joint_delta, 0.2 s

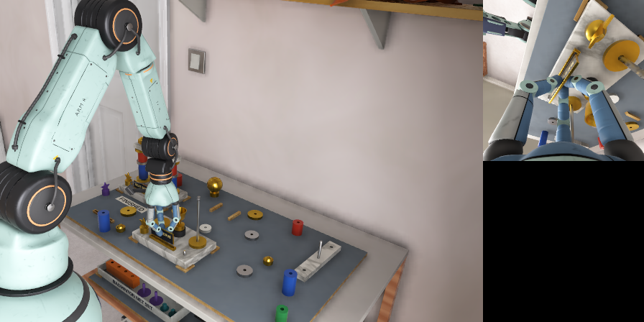R joints -6 23 130 -12 22 18, 334 18 82, -5 -7 -100, 100 -2 -4, 2, tips 0 -11 147, 6 4 146, -7 4 146. Torso joints 278. Base. Camera -351 -727 754, 74 53 -41, 60 -80 6

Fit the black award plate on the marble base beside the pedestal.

R488510490461516548498t501514492i494490494m504491496 B500500500
